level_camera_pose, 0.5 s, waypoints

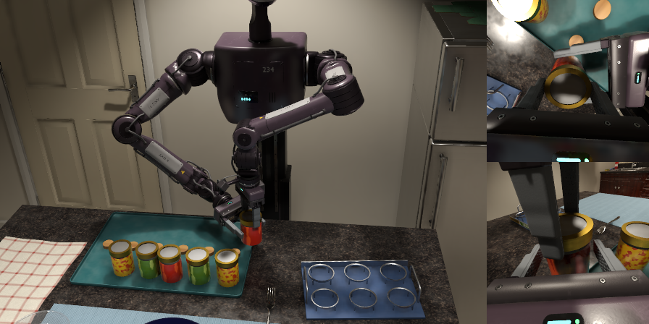R -19 999 1338, 64 21 -74, -76 0 -65, 80. L -19 957 1339, 1 100 0, -41 0 91, 69. Base. Camera 1101, -2 49 87, 100 4 0
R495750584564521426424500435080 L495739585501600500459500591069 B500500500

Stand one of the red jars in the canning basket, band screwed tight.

R496750584564521426424500435050 L496739584500600500459500591056
